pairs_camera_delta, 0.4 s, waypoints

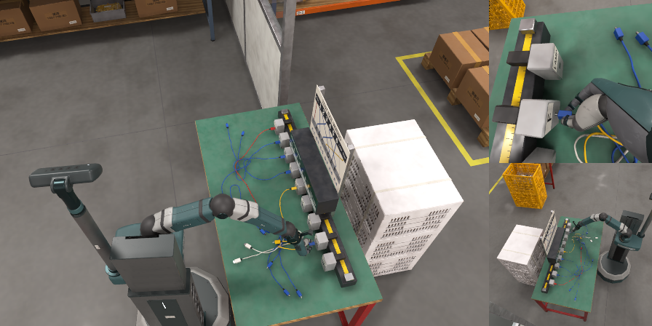R 321 393 1994, 59 -9 80, -2 99 13, 1, tips 12 37 125, 16 59 126, 7 46 63. Base. Camera 1874, -2 -60 -80

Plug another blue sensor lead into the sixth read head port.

position x=+2 y=-1 z=+0 rotation rx=+0.1 ry=+0.1 rz=-0.2 grip=-1 thumb thumb_x=+5 thumb_y=+30 thumb_z=-14 index index_x=+6 index_y=-32 index_z=-16 middle middle_x=+0 middle_y=+0 middle_z=+0 | base forward=+0 left=+0 turn_left=+0.0
